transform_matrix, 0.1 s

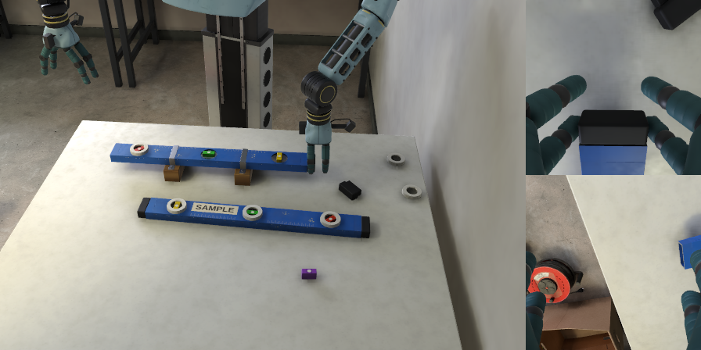R 421 -226 239, 0 0 -100, -6 100 -1, 112, tips 19 -66 131, 19 66 131, -19 66 131, -19 -66 131. L 285 434 54, -2 5 -100, 94 34 0, 40, tips 18 28 131, 19 -28 131, -19 -32 131, -19 32 131. Base. Camera 1366 770 929, -70 -32 -63, -42 91 0
right matrix: -0.998 -0.064 0.004 0.421 -0.064 0.998 -0.005 -0.226 -0.004 -0.005 -1.000 0.239; gripper: 0.112; thumb: 0.019 -0.066 0.131; index: 0.019 0.066 0.131; middle: -0.019 0.066 0.131; ring: -0.019 -0.066 0.131
left matrix: -0.335 0.942 -0.023 0.285 0.941 0.335 0.050 0.434 0.054 -0.005 -0.999 0.054; gripper: 0.040; thumb: 0.018 0.028 0.131; index: 0.019 -0.028 0.131; middle: -0.019 -0.032 0.131; ring: -0.019 0.032 0.131
base: 0.000 0.000 0.000

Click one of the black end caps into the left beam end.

right matrix: -0.998 -0.063 0.003 0.422 -0.063 0.998 -0.002 -0.228 -0.003 -0.002 -1.000 0.238
left matrix: -0.334 0.942 -0.020 0.289 0.941 0.335 0.042 0.421 0.046 -0.005 -0.999 0.053; index: 0.019 -0.029 0.131; middle: -0.019 0.010 0.114; ring: -0.019 -0.010 0.114
